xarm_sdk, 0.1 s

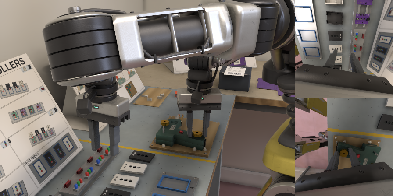R 238 12 53, 0 0 -100, 81 59 0, 31. L 329 286 101, 0 0 -100, 100 10 0, 41. Base. Camera -163 810 495, 54 -76 -36, -82 -58 -1
right.set_servo_cartesian([237.8, 12.3, 52.6, -179.9, 0.0, 126.2])
right.set_gripper_position(236)
left.set_servo_cartesian([329.3, 286.4, 101.1, -179.8, 0.0, 95.5])
left.set_gripper_position(317)
base.move(0.0, 0.0, 0.0)

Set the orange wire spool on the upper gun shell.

right.set_servo_cartesian([240.3, 8.6, 62.6, -179.9, 0.0, 126.7])
right.set_gripper_position(290)
left.set_servo_cartesian([329.0, 286.6, 100.9, -179.8, 0.0, 95.5])
base.move(-0.2, 0.0, 0.0)
